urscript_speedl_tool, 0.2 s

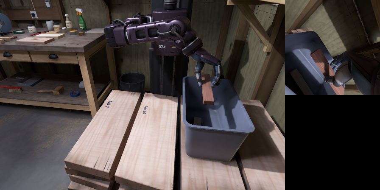R 206 271 495, 1 95 -30, 99 -6 -15, 22, tips 14 19 105, 18 53 106, 4 53 105, -10 49 102, -24 49 92. Camera 1262, -2 53 85, 100 3 0

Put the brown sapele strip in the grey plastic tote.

speedl(in_tool([-0.026, 0.067, 0.014, -0.04, 0.01, -0.07]), a=5)
rq_move(231)
set_thumb([0.000, 0.000, 0.000])
set_index([0.000, 0.000, 0.000])
set_middle([0.000, 0.000, 0.000])
set_ring([0.000, 0.000, 0.000])
set_little([0.000, 0.000, 0.000])
